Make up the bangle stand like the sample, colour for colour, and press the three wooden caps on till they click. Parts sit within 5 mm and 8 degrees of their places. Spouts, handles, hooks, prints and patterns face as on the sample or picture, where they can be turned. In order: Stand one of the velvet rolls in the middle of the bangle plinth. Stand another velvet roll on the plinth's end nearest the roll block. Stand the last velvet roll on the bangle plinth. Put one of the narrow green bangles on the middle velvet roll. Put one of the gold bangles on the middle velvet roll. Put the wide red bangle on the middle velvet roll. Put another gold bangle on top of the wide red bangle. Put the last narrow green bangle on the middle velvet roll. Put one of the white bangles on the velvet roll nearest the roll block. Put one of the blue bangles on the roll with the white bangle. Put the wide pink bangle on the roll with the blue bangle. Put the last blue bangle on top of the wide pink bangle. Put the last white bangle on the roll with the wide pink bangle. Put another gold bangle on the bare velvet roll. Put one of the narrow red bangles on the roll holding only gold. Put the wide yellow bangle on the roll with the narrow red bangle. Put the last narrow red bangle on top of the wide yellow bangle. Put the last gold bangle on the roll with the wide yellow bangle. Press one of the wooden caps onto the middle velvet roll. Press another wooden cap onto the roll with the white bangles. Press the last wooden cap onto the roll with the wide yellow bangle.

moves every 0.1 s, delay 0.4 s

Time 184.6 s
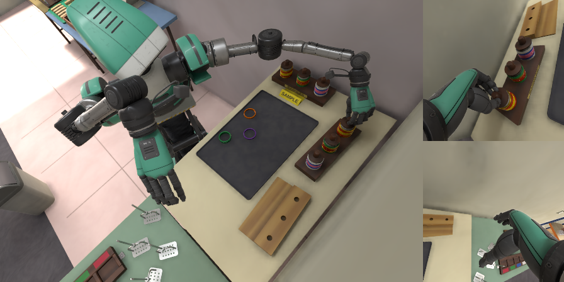C558 R452630305500600500525500403096t515488623i521606624m504606625r487607622l472604602e376626349 L593716387501600498496502600013t515469624i522440625m504441625r488446621l472444609e525671456

hold
hold
hold
L502512499t501489497i499505499m500504499
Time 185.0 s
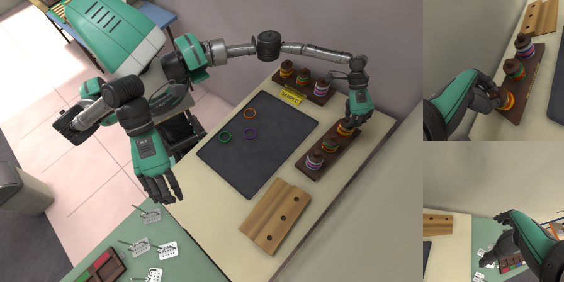C558 R451630306501600500525500403096t515488623i521606624m504606625r487607622l472604602e376626349 L593718387501600498495502600013t514468624i522440625m504441625r488446621l472444609e525672455

L502503499t500496500i500502500m500501500
L502500499t500501500i500499500m500499500r500499500l500499500
Lt500501500i500498500m500498500r500498500l500498500
Lt499501499i500497500m500497500r500497500l500497500
L500499500t500501499i500497500m500497500r500497500l500497500
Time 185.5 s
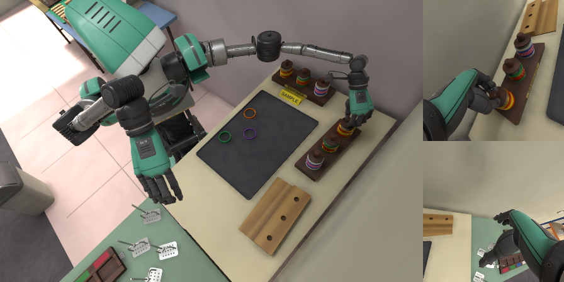C558 R451630305500600500525500403096t515488623i521606624m504606625r487607622l472604602e376627349 L593718387500600500496500600013t514468624i521440625m503441625r488446621l472444609e525672454

L501490500t500505500i500494500m500493500r500493500l500493500
L499479502t500511500i500488500m500487500r500482500l500485500
L492468511t500515501i500484501m500484500r500478500l500480500
L484462522t500516500i500484500m500483500r500482500l500483500
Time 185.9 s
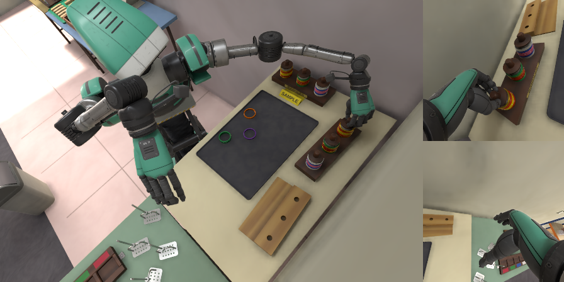C558 R452630305500600500525500403096t515488623i521606624m504606625r487607622l472604602e376626349 L593718386500600500496500600018t515471624i521437625m504438625r488443621l472441609e525672455

L478463531t500510500r500488500l501489500
L475468535l501495500
L477476533l501495500
L481482527
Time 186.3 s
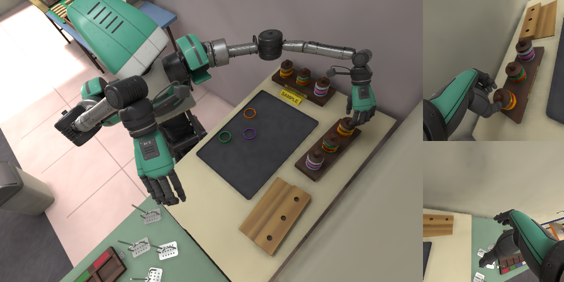C558 R453630305500600500525500403096t515488623i521606624m504606625r487607622l472604602e376626349 L591706391500600500496500600049t515485624i521421626m503421625r488422622l472421610e524669462

L486488518r500499500
L491493511e497501511
L496497505
hold
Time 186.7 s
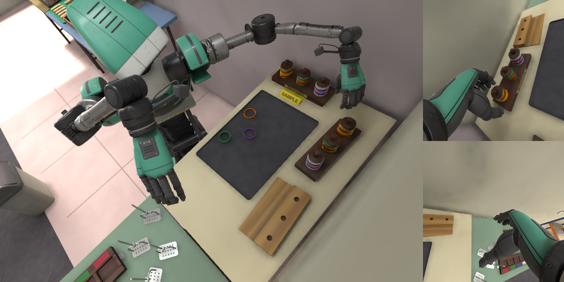C558 R452630305500600500525500403096t515488623i521606624m504606625r487607622l472604602e376626349 L582696403501600500495500600060t514490624i521416625m503416625r488416622l473414610e519665479

hold
hold
hold
hold
